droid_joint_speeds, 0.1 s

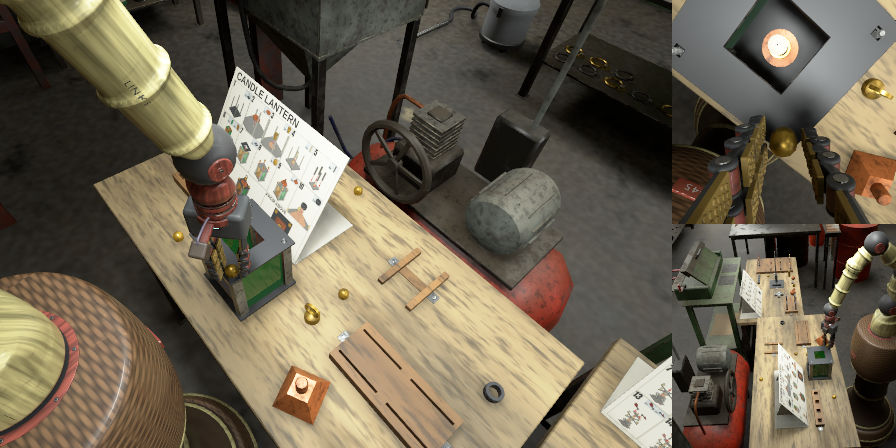R joints 10 -6 45 119 1 22 -43, 366 -54 201, -1 1 -100, 53 -85 -1, 32. Torso joints 351. Camera 139 -424 863, 51 34 -79, 61 -79 6

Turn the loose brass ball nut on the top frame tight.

[-0.01, -0.01, -0.02, 0.01, -0.05, 0.03, -2.01, 0.76, 0.000]
